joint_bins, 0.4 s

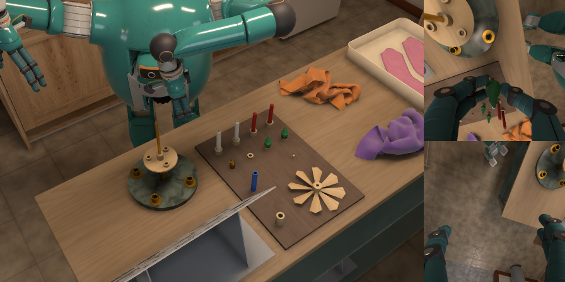R joints 135 96 -81 104 124 -116 -6, 351 -344 370, 0 0 -100, 64 77 0, 126, tips 0 -75 146, 12 74 147, -12 74 147. L joints 126 50 -84 110 -62 93 -90, 362 69 207, -7 16 -98, -99 -10 6, 14, tips 0 16 145, 12 -15 146, -12 -15 146. Torso joints 459. Base. Camera 1303 39 1115, -66 8 -74, 12 99 0

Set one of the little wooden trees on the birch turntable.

126 128 127 128 127 129 127 255 128 128 128 128 128 128 128 128 128 129 73 136 76 115 135 63 0 128 128 128 128 128 128 128 128 128 129 128 128 128
